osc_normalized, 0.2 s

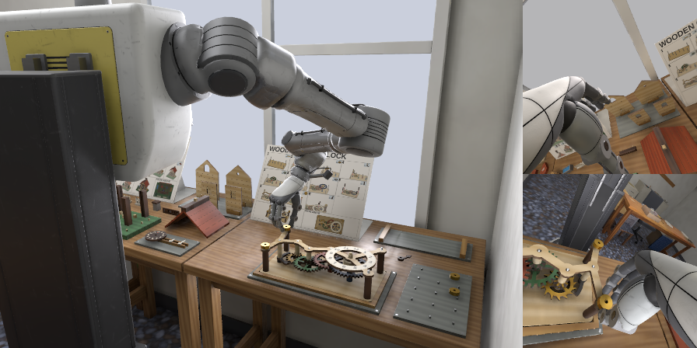R 541 -209 95, 0 0 -100, -77 63 0, 19, tips 16 32 134, 25 72 135, 6 64 135, -11 45 63. L 649 203 369, 0 0 -100, -100 0 0, 104, tips 9 10 133, 25 -112 135, 6 -113 135, -11 -113 131. Base. Camera -565 -525 607, 90 32 -29, 33 -94 -2

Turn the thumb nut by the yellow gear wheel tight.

[0.002, -0.002, 0.000, 0.000, 0.000, 0.000, 0.50, -0.006, -0.020, 0.002, 0.000, 0.010, 0.000, -0.001, 0.013, -0.002, 0.000, 0.000, 0.000, 0.001, -0.003, 0.000, 0.000, 0.000, 0.000, -1.00, 0.000, 0.000, 0.000, 0.000, 0.000, 0.000, 0.000, 0.000, 0.000, 0.000, 0.000, 0.000, 0.000, 0.000, 0.000]
